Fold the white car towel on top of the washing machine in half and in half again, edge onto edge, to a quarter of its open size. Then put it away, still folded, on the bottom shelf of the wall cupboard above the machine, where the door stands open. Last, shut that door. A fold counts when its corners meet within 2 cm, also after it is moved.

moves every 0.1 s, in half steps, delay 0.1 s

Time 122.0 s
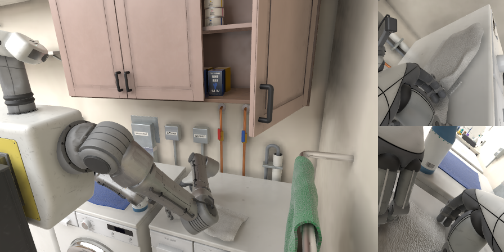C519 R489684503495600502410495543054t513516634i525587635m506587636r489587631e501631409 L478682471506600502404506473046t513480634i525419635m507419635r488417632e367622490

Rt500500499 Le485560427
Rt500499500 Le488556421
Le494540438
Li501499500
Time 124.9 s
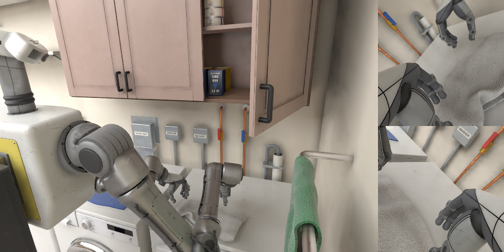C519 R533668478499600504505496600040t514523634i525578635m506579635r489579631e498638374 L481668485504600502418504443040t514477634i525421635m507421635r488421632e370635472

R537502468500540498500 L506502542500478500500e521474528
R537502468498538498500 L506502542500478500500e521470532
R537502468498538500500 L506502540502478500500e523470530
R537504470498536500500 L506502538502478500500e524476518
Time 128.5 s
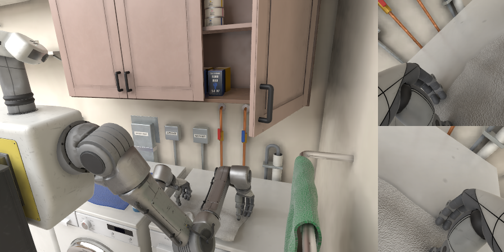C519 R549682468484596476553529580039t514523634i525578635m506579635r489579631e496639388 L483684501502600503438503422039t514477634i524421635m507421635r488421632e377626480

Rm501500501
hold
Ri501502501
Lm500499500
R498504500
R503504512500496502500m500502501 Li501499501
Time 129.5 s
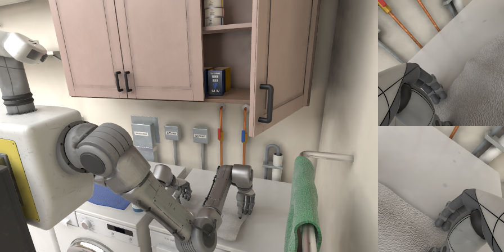C519 R551683473486596476549528582035t514523634i524573635m507575635r489579631e498637392 L483684501502600503438503422040t514477634i525421636m507421636r488421632e378626479

R505512508521492490500i501510501m500506501
R498510496527494487500i501512501m500507501
R497510494527494485500i501512502m500508502
R498508496525496486500i501511502 Lt500501501
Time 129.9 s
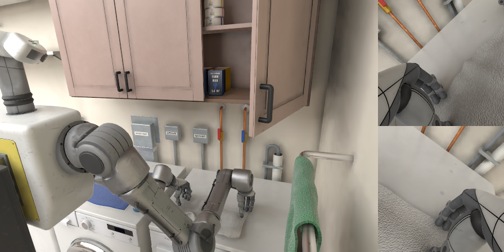C519 R553684475494599490546512588037t514524634i525576635m507578635r489579631e497639388 L483684501502600503438503422040t514477634i525421636m507421636r488421632e378626479

R498506496523496488500i501509501 Li499500500
Li499500499
R498506498506498497500t499497500
Ri500501500
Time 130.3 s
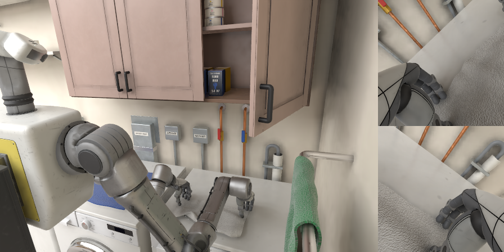C519 R553684476501600502545498589043t514525634i525586636m507581636r489579631e492642381 L483684501502600503438503422040t514477635i524421635m507421636r488421632e378626479

Rt500505499i499496499m500498499r500498500 Lt500502500m500500499
Rt501513498i499490499m500495499 L496504498
Rt502522495i499486498m500492498 Lt501496500i500501501m500503500r500503500
R498504500t502528492i499484497m500491498r500499500 Lt501494500i500504501m500504501r500506500
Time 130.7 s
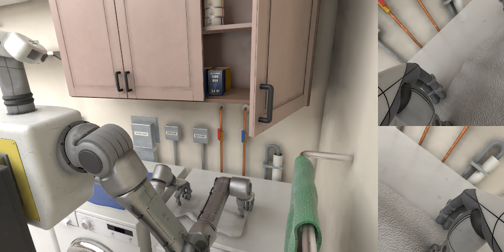C519 R553684475501600502544497590033t515530633i525580635m507579635r489577631e492642381 L483684501502600502438503422040t514477634i524421635m507421635r488421632e378626479

R496504500t502523492i499486497m500491498r500496500
Rt500515494i499489497m500492498r500494500 L498506500t501494500i500506500m500505500r500506500
R496502500t499509497i499492498m500493499r500494500 Lt501494500i500507500m500506500r500506500
Rt499509496i499492498m500493499r500495500 Lt501494500i500507500m500506500r500506500
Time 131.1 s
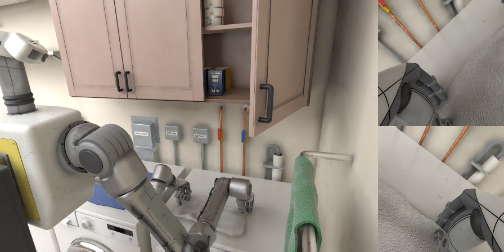C519 R553685476501600503544497590003t519550628i524568633m507570633r489573631e492642381 L484684501502600503438503422030t515473635i524426636m506426636r488428632e378626479

R498504500t500510496i499491498 Lt501494500i500507500m500505500r500506500
Rt500511496i499490498m499492499r500497500 L496504500t501493499i500508499m500506499r500506500
Rt500512495i499490497 Lt501493499i500508499m500506499r500506500
R498506498t500513495i499489497m499492498r500497500 L496506500t501494500i500507500m500506500r500506500
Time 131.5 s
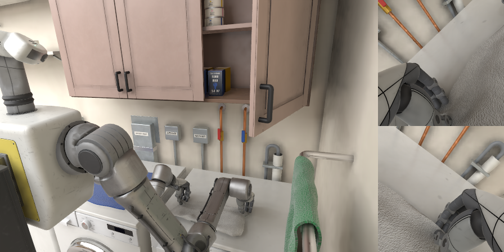C519 R553685476502600503544497590002t519550629i524567634m506569634r489568631e492642381 L483684501502600503438503422017t516467635i525435636m507433635r488436632e378626479

Rt500514494m500491497 L498506498t501495500i500506500m500505500r500506500
Rt500514494r500498500 Lt501495500i500506500m500505500r500506500
Rt500514494i499488496r500498500 Lt501493499i500507499m500506499r500506499
Rt500514494 Lt500498499i500508499m500506499r500506499
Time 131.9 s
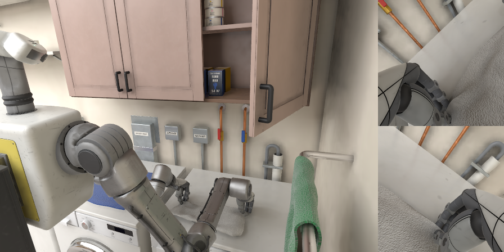C519 R553685476502600503544496590001t519550629i524567634m506568634r489566631e492642381 L483684501502600503438503422009t516464635i525440636m507437636r488443632e378626479

Rt500514494 Li500508498m500506499r500505500
Rt500514493m500490497 Li500505499m500505500
Rt500515493 Li499502499m500505500
R496506498t500515493 Lm500506500
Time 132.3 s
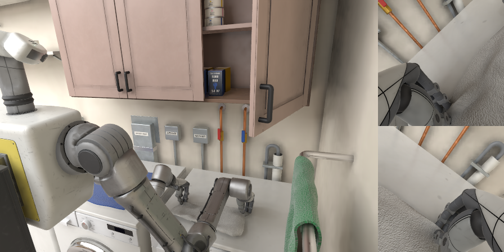C519 R553685476502600503544496590001t519550629i524567634m507568635r489565631e492642381 L483684501502600503438503422006t516465635i526445636m507443636r488448632e378626479

Rt501515493i499487495 Li499502499m500504499
Rt501515493 L496506498t501487497i498508498m499503498
Rt501515493 Lt503475492i497515495m499506496
Rt501515493 Lt504465485i495520491m499509494
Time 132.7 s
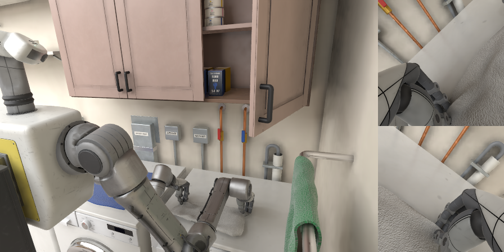C519 R553685476502600503544496590001t519551629i524567634m507568635r489565631e492642381 L483684501502600503438503422004t516465635i525445636m507445635r488448632e378626479

Rt501515493 Lt504466485
Rt501515494 Lt504467486
Rt501515493 Lt504467486
Rt501515493r500499500 Lt504467486i495519491m499510495
Rt501515493 Lt504467486
R496500498t501515493 L498498498t504467486
R495484494t501515493 L497484494t504467486i495520491
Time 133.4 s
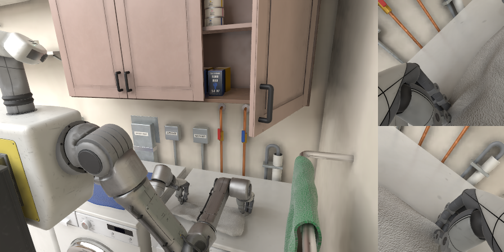C519 R553685476502600503544496590001t519551629i524567634m507568635r489564631e491642381 L483684501502600503438503422002t516463634i525446636m507444635r488448632e378626479

R497464490t501515493 L497466490t504467486m498511495
R501446486t501515493m499489496 L499450486t504467486
R502436484502502498500t501515493i499486495 L500440484502500498500t504466485
R506434483506504497500t501515493 L502438484506502495500t504465485m500512494
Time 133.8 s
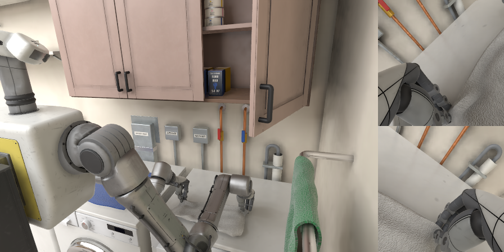C519 R553679474501600503544497590000t519551629i524567634m507568635r489564631e493641379 L484679500502600502438503422002t516463635i525447635m506444636r488448632e377626480

R511436487510504495500t501515493 L507438485508504495500t504465485e507486513
R515438489512504495500t501515493r500499500 L509440485508504495500t504465485e509484513
R517442490510504495500t501515493 L511442485506504495500t504465485e513484509
R515448491508502495500t501515493 L509450485504502496500t504465485e511488505
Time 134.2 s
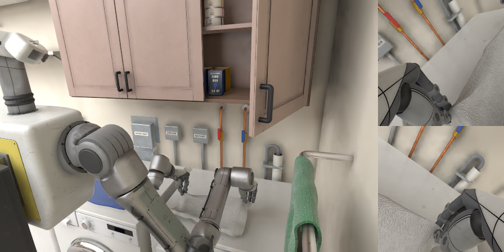C519 R556666472504600508547490588000t519551629i524567634m506567635r489563631e495640375 L485666497505600507436509423001t516463635i525447635m508445636r488448632e378624482

R511460491506502495500t501515493 L507460487504502496500t504465485
R503478494504502498500t501515493 L501478492t504465485
Rt501515493 Lt504465485
Rt501515493 Lt504465485
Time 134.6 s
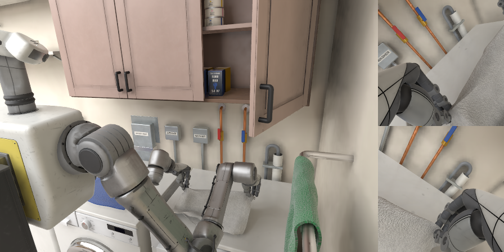C519 R559658470507599513548485587000t519551629i524567634m506567635r489563631e496639374 L487658495508599509436512424001t516463635i525447635m509445636r488448632e379623483

Rt501515493 Lt504465485
Rt501515493 Lt504465485
Rt501515493 Lt504465485
Rt501515493 Lt504465485
Rt501515493 Lt504465485
R498496498t501515493 L496496500t504465485m497512494
R500480496506500497500t501515493 L500482500502500498500t504465485
R503460494511502493500t501515493 L504460498504502496500t504465485
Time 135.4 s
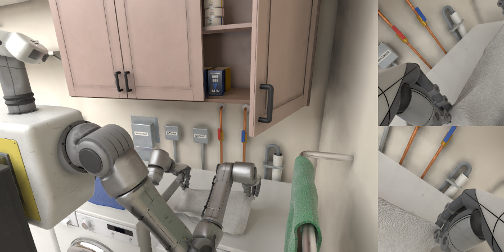C519 R559658470507599513548485587000t519551629i524567634m506568635r489563631e496639374 L487658495508599509436512424001t516463635i526447635m508445636r488448632e379623483

R509438489517504488500t501515493 L509438493508502495500t504465485
R511424489521506488500t501515493 L511424493509502493500t504465485
R513416489525506486500t501515493 L516416496509504491500t504465485e522470516
R513418491525506486500t501515493 L518414500509504491500t504465485e524464520
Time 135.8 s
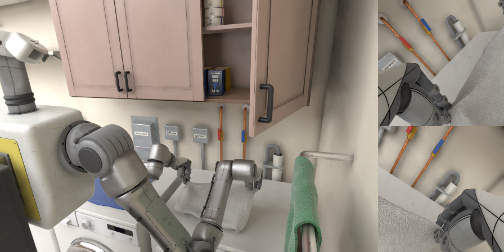C519 R561647469514596523548473583000t519551629i524567635m506568635r489563631e495639371 L490648494512598513435517426001t516463635i526447635m508445636r488448632e381620484

R518418496523506486500t501515493 L520416504509504493500t504465485e527448534
R522420500523506486500t501515493 L525418506509502493500t504465485e530440537
R527420505521506486500t501515493 L527418511509502491500t504465485e529444529
R529424507517506488500t501515493i499485495 L530420515509502491500t504465485e528452517
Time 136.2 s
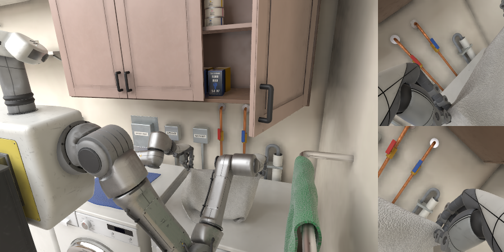C519 R565631469524589538548455575000t519552629i524567635m506568636r489563631e495639371 L495631495517597519435526429001t516463635i526447635m508444636r488448632e386611491

R529424511515506489500t501515493m500489496 L532424519509504491500t504465485
R532426515517506488500t501515493 L536426523509504491500t504465485e528446517
R534430517515504489500t501516493 L537430525509504491500t504465485e527432526
R534432519515504489500t501516492r500499500 L535430527507502491500t504465485e526434522
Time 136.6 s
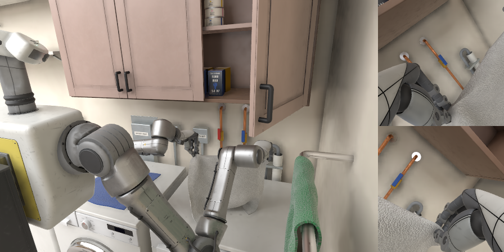C519 R572616472533582547547443567000t519551630i525567635m507568636r489563631e498638376 L502615499523594524435534432001t516462635i526447635m508444636r488448632e391601494

R528444515513504491500t501516492i498485494m499488495 L528442521505502491500t504465485e521454510
R519458510509504493500t501516492 L521456514505502493500t504465485e516472502
R509474505506502495500t501516492 L509474507t504465485
Rt501516492 Lt504465485
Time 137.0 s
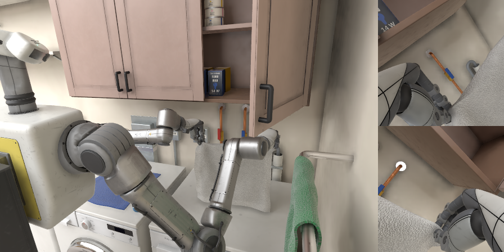C519 R579604476539576552545435561000t519552630i525567635m506568636r489562631e502635381 L509604504528592528436540434001t516462635i526447635m508444636r488448632e395591497

Rt501516492 Lt504465485
Rt501516492 L496498498t504465485
Rt501516492 Lt504465485
Rt501516492 Lt504465485
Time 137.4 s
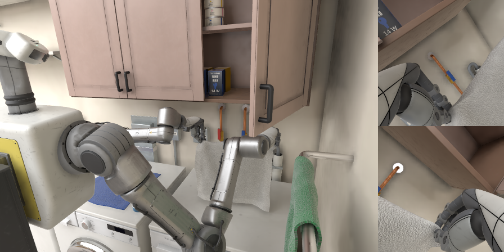C519 R580603476540575553544434560000t519552630i525567635m506567636r489562631e503635382 L510603505528591529436540435001t516462635i526447635m508444636r488448632e396590497

Rt501516492 Lt504465485
Rt501516492 Lt504465485
Rt501516492 Lt504465485
Rt501516492 Lt504465485
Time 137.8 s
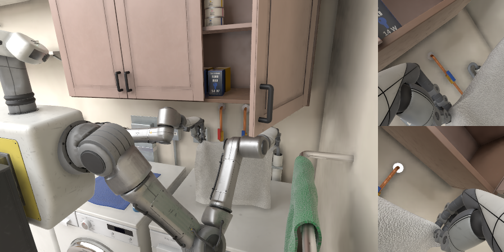C519 R580603476540575553544434560000t519552630i525567635m506567636r489562631e503635382 L510603505528591529436540435001t516462635i526447635m508444636r488448632e396590497

Rt501516492 Lt504465485
Rt501516492 Lt504465485
Rt501516492 Lt504465485
Rt501516492 Lt504465485
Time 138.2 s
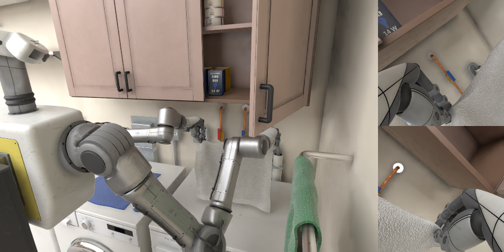C519 R580603476540575553544434560000t519552630i525567635m506567636r489562631e503635382 L510603505528591529436540435001t516462635i526447635m508444637r488448632e396590497

Rt501516492 Lt504465485
Rt501516492 Lt504465485
Rt501516492 Lt504465485
Rt501516492 Lt504465485
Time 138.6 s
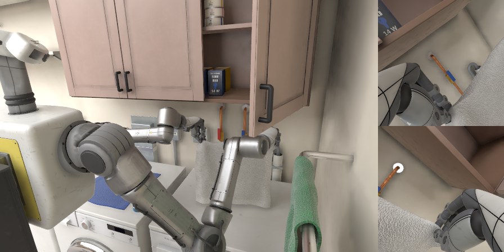C519 R580603476540575553544434560000t519552630i525567635m506567636r489562631e503635382 L510603505528591529436540435001t516462635i526447635m508444637r488448632e396590497

Rt501516492 Lt504465485
Rt501516492 Lt504465485
Rt501516492 Lt504465485
Rt501516492 Lt504465485
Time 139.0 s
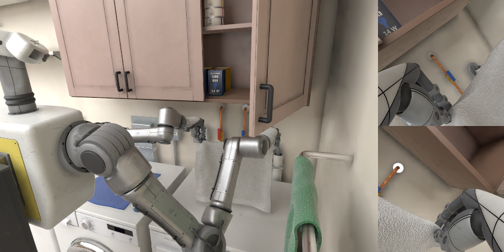C519 R580603476540575553544434560000t519552630i525567635m506567636r489562631e503635382 L510603505528591529436540435001t516462635i526447635m508444637r488448632e396590497

Rt501516492 Lt504465485
Rt501516492 Lt504465485
Rt501516492 Lt504465485
Rt501516492 Lt504465485
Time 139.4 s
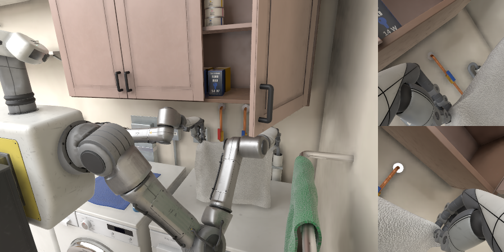C519 R580603476540575553544434560000t519552630i525567635m506567636r489562631e503635382 L510603505528591529436540435001t516462635i526447635m508444637r488448632e396590497

Rt501516492 Lt504465485
Rt501516492 Lt504465485
Rt501516492 Lt504465485
Rt501516492 Lt504465485
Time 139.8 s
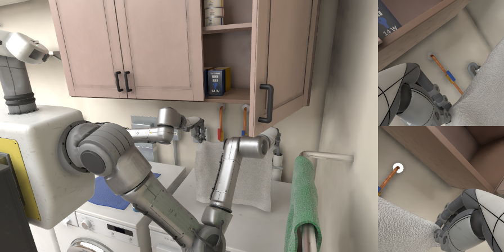C519 R580603476540575553544434560000t519552630i525567635m506567636r489562631e503635382 L510603505528591529436540435001t516462635i526447635m508444637r488448632e396590497

Rt501516492 L498498498t504465485e501476512
Rt501516492 Lt504465485e501446526
Rt501516492 Lt504465485e497424534
Rt501516492 Lt504465485e499416532
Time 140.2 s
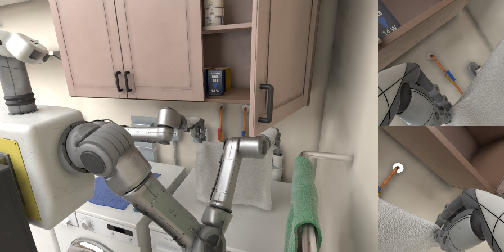C519 R580603476540575553544434560000t519552630i525567635m506567636r489562631e503635382 L510603505528591529436541435001t516462635i526447635m508444637r488448632e396585500

Rt501516492 Lt504465485e502430522
Rt501516492 Lt504465485
Rt501516492 Lt504465485
Rt501516492 Lt504465485
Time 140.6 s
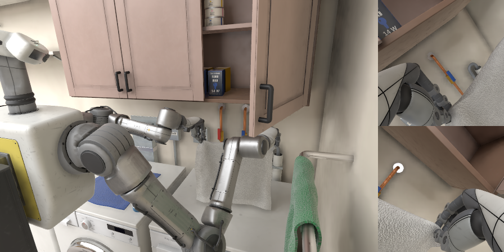C519 R580603476540575553544434560000t519552630i525567635m506567636r489562631e503635382 L510603505529591529436541435001t516462635i526447635m508444637r488448632e395572505

Rt501516492 Lt504465485
Rt501516492 Lt504465485
Rt501516492 L496498500t504465485
R503498514t501516492 L501498514t504465485e504492500
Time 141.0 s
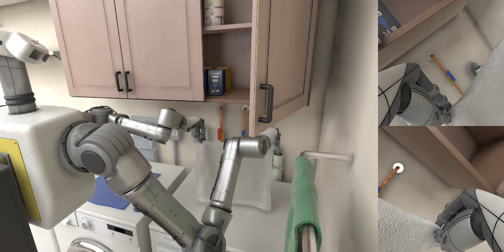C519 R580603476540575553544434560000t519552630i525567635m506567636r489562631e503635382 L510603505528591529436540435001t516462635i526447635m508444637r488448632e395572505

R511500533t501516492 L509500533500498500500t504465485e506492497
R519504548500498500500t501516492 L517504549t504465485e510494495
R521508552t501516492 L519508552500498498500t504465485e509500493
R513518533500498500500t501516492 L511518533500498500500t504465485
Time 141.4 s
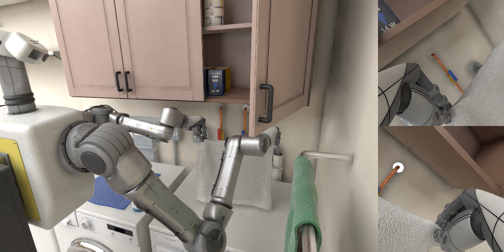C519 R582604482539575553544434561000t519552630i525567635m506567636r489562631e504633387 L512603510528592529436540434001t516462635i526447635m508444637r488448632e396571505

R498530504498500502500t501516492 L501530506t504465485
R486532475496500502500t501516492 L488532477498500502500t504465485
R480524458496500502500t501516492 L480524458496500502500t504465485
R475514448494498505500t501516492 L475516448496500502500t504465485e500514496
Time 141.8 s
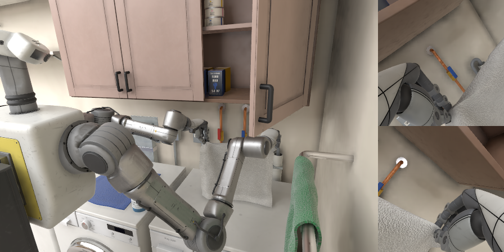C519 R583610485538576552545435562000t519552630i525567635m506567636r489562631e503634388 L514609514527592528437539433001t516462635i526446635m508444637r488448632e396574504

R475512444494498505500t501516492 L475512444496500504500t504465485e502508496
R475512444492498505500t501516492 L475514444494500505500t504465485e504508496
R477516446492498505500t501516492 L475518444494500505500t504465485
R477522446491498507500t501516492e492502455 L475526446495500507500t504465485
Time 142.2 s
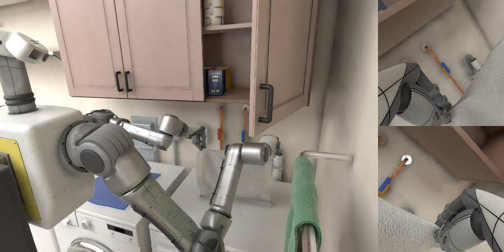C519 R579613474535579550546439565000t519552630i525567635m506567636r489562631e501636377 L509613503525594526436535432001t516462635i526447635m508444637r488448632e396576503

R475530446489498509500t501516492e491500453 L475534444495500507500t504465485
R475542446485496511500t501516492e491498451 L477544446493500507500t504465485
R477550448483496512500t501516492 L477552448493500507500t504465485m498513494
R479554452483496512500t501516492 L477558450493500509500t504465485
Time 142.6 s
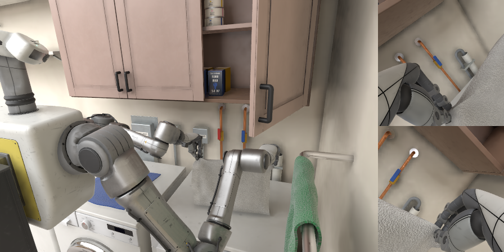C519 R574620463530585544548447570000t519552630i525567635m506567636r489562631e499636367 L505620492521595522435530431001t516462635i526447635m508444637r488448632e396581501

R479558454483498512500t501516492 L477560452493500509500t504465485
R480558456483498512500t501516492 L480560456493500507500t504465484e502532482
R480558458483496512500t501516492 L480560458493500507500t505464484e502530482
R483558466483496512500t501516492 L482558464493500507500t505464484e504524483
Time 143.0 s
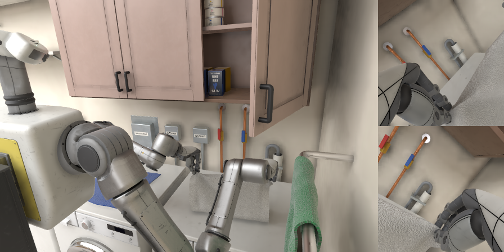C519 R570633453522592534550460577000t519552630i524567635m506567636r489562631e496636357 L501633482516597517433523429001t516463635i526447635m507445637r488448632e396589498

R487560469481496512500t501516492 L485560469493500507500t505464484e507504491
R490560477481496512500t501516492 L488562475493500507500t505464484e516482496
R492560485481496510500t501516492 L490562483493500507500t505464484e518482494
R495560492485496509500t501516492 L493560491t505464484e511502489
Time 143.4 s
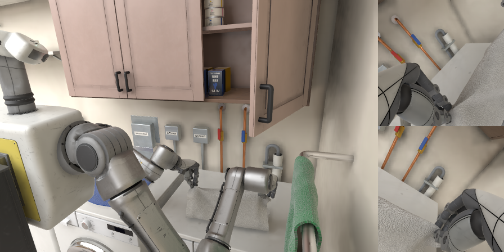C519 R567645446513597522550474582000t519551630i524567635m506567636r489562631e496635352 L498645475511599512432516428000t516463635i526447635m507445637r488448632e398590496

R498556498489494507500t501516492 L498556500496498504500t505464484e506518483
R498548504490494505500t501516492 L498550504496498502500t505464484e502524484
R501540506492496503500t501516492 L499542506496498502500t505464484e503522486
R501524506496498502500t501516492 L498526504t505464484
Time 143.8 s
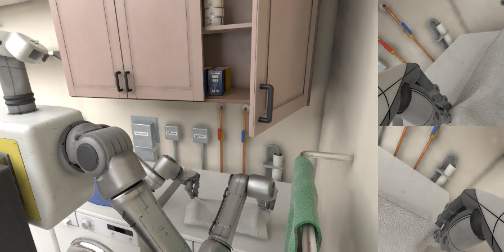C519 R567658445508599514548484586000t519551630i524567635m506567636r489562631e497634352 L498658474508599509433512427000t516463635i526447635m507445637r488448632e399592493

Rt501516492 Lt505464484
R498498498t501516492 Lt505464484
Rt501516492 Lt505464484
Rt501516492 Lt505464484
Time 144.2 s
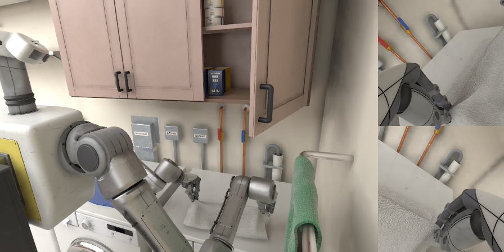C519 R567661446506599512548487587000t519551630i524567635m506567636r489562631e497634354 L498661475507599508433511427000t516463635i526447635m507445637r488448632e399594492

Rt501516492 Lt505464484
Rt501516492 Lt505464484
Rt501516492 Lt505464484
Rt501516492 Lt505464484
Rt501516492 Lt505464484
